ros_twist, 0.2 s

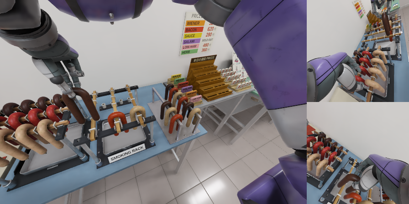R 461 84 1161, -3 0 -100, 100 1 -3, 17, tips 16 31 124, 23 64 125, 7 63 125, -10 42 56. L 508 404 1118, 0 0 -100, -71 71 0, 30, tips 15 -24 125, 24 -69 125, 6 -69 125, -10 -40 66. Base. Camera 169 -31 1313, 71 -28 -64, -37 -93 0

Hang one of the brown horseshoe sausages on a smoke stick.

right_twist: {linear: {x: -0.002, y: 0.001, z: -0.021}, angular: {x: -0.01, y: -0.02, z: 0.02}}
right_gripper: {position: 0.003}
right_thumb: {thumb_x: 0.000, thumb_y: 0.000, thumb_z: 0.000}
right_index: {index_x: 0.000, index_y: 0.000, index_z: 0.000}
right_middle: {middle_x: 0.000, middle_y: 0.000, middle_z: 0.000}
right_ring: {ring_x: 0.000, ring_y: 0.000, ring_z: 0.000}
left_twist: {linear: {x: 0.000, y: 0.000, z: 0.000}, angular: {x: 0.00, y: 0.00, z: 0.00}}
left_gripper: {position: 0.030}
left_thumb: {thumb_x: 0.000, thumb_y: 0.000, thumb_z: 0.000}
left_index: {index_x: 0.000, index_y: 0.000, index_z: 0.000}
left_middle: {middle_x: 0.000, middle_y: 0.000, middle_z: 0.000}
left_ring: {ring_x: 0.000, ring_y: 0.000, ring_z: 0.000}
cmd_vel: {linear: {x: 0.000, y: 0.000}, angular: {z: 0.00}}
